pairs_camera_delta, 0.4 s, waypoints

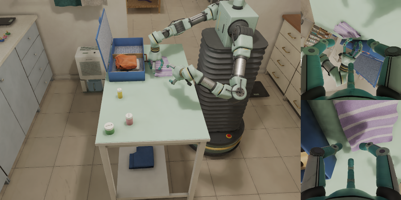R 32 -218 1700, 1 75 66, 77 42 -48, 50, tips 0 -33 147, 28 16 146, -29 17 147. L 147 -175 1546, -32 -11 94, -31 95 1, 90, tips 0 53 146, 46 -26 147, -46 -26 147. Base. Camera 1855, -1 -75 -66

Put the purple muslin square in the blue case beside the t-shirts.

R: position x=-2 y=+31 z=+24 rotation rx=+0.0 ry=+0.1 rz=+0.1 grip=+1 thumb thumb_x=+0 thumb_y=+0 thumb_z=+0 index index_x=+0 index_y=+0 index_z=+0 middle middle_x=+0 middle_y=+0 middle_z=+0 | L: position x=+0 y=+0 z=+0 grip=+1 thumb thumb_x=+0 thumb_y=+0 thumb_z=+0 index index_x=+0 index_y=+0 index_z=+0 middle middle_x=+0 middle_y=+0 middle_z=+0 | base forward=+0 left=+0 turn_left=+0.0
